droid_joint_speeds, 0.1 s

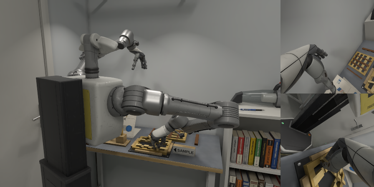R joints 60 63 -88 110 -59 45 62, 416 -111 40, 22 33 -92, -80 60 3, 2, tips 16 36 134, 17 60 136, 7 49 68, -11 46 60. L joints 99 65 -53 122 86 -100 78, 571 152 501, 0 0 -100, -100 0 0, 104, tips 9 10 133, 25 -112 135, 6 -113 135, -11 -113 131. Torso joints 693. Base. Camera -499 -770 602, 74 64 -20, 65 -76 -1

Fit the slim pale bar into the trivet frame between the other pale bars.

[0.00, 0.00, 0.00, 0.00, 0.00, 0.00, 0.00, 1.00, -0.001, -0.047, 0.013, -0.001, 0.043, 0.024, 0.000, 0.000, 0.000, 0.000, 0.000, 0.000, 0.00, 0.00, 0.00, 0.00, 0.00, 0.00, 0.00, 0.00, 0.000, 0.000, 0.000, 0.000, 0.000, 0.000, 0.000, 0.000, 0.000, 0.000, 0.000, 0.000, 0.000, 0.000, 0.000, 0.00]
